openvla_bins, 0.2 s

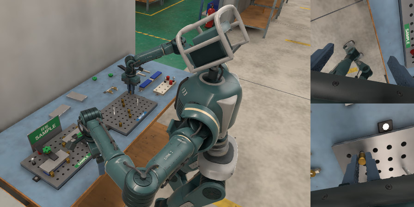R -153 -75 1575, -4 80 60, 86 33 -39, 15. L -222 215 944, -4 80 60, -46 -55 70, 110. Base. Camera 941, 5 -80 -60

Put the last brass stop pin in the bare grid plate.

128 130 130 128 128 128 0 128 128 128 128 128 128 255 128 128 128
